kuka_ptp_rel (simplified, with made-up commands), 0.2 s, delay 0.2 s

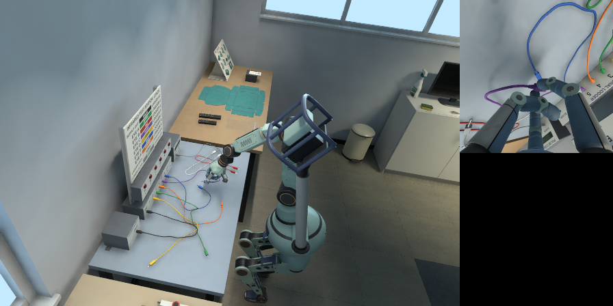R joints 13 -7 131 33 23 -47, 411 -50 69, 43 7 -90, 89 10 44, 18, tips 0 27 106, 11 3 144, -12 4 145. Torso joints 104. Base. Camera 212 1174 1236, 6 -79 -61, -98 -16 10

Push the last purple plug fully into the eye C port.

PTP_REL {A1 -0.01, A2 -0.10, A3 0.09, A4 0.01, A5 -0.02, A6 -0.01}
GRIP(3.3)
